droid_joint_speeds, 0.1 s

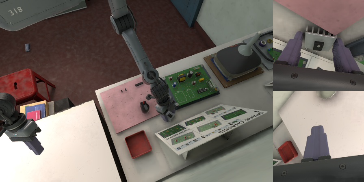R joints 11 72 -59 136 -11 -65 -48, 361 -272 276, 59 -5 -81, -55 -75 -36, 0. L joints -2 7 -7 73 6 -46 21, 477 299 19, 42 13 -90, -30 95 0, 56. Torso joints 612. Base. Camera 644 -26 970, -37 24 -90, 56 83 0

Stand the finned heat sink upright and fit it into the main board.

[0.00, 0.00, 0.00, 0.00, 0.00, 0.00, 0.00, 1.00, 0.00, 0.00, 0.00, 0.00, 0.00, 0.00, 0.00, 0.61, 0.000, 0.000, 0.000, 0.00]
